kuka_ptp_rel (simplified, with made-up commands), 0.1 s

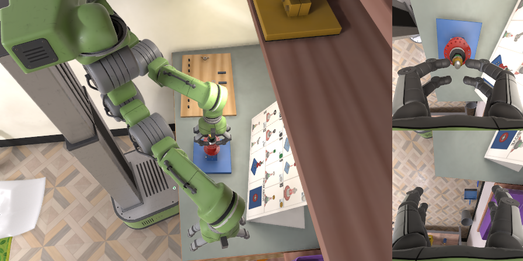R joints 75 -8 92 32 112 157 48, 192 -623 262, 0 0 -100, 98 -18 0, 126, tips 18 -74 147, 18 74 147, -18 74 147, -18 -74 147. L joints -64 24 48 30 46 -128 -91, 318 -297 169, 0 0 -100, 94 -35 0, 24, tips 19 20 131, 18 -20 131, -18 -19 130, -18 19 130. Torso joints 776. Base. Camera 110 -768 1062, 16 51 -85, 92 -38 -5

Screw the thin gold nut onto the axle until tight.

L: PTP_REL {A1 0.39, A2 0.77, A3 0.74, A4 -2.53, A5 -0.78, A6 1.38, A7 10.50}
L: GRIP(23.9)
